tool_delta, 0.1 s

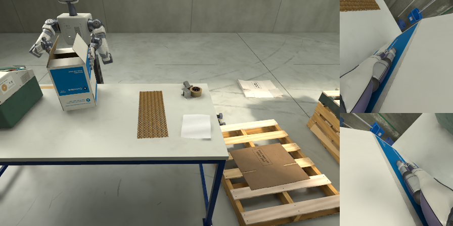R -816 676 1558, 96 22 -15, -24 46 -86, 31, tips 56 104 73, 26 145 95, 4 155 100, -18 146 96, -40 123 86. L -694 676 1589, -78 22 -59, -62 -45 64, 31, tips 54 -105 74, 26 -145 95, 4 -155 100, -18 -146 95, -40 -123 85. Base. Camera 1892, 0 60 80, 100 0 0

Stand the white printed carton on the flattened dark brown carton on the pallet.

R534493493499502500499t501499502i501498503m501497504r501497503l501500498 L536514518493498502496t500501502i500502502m501504505r500503503l500500500
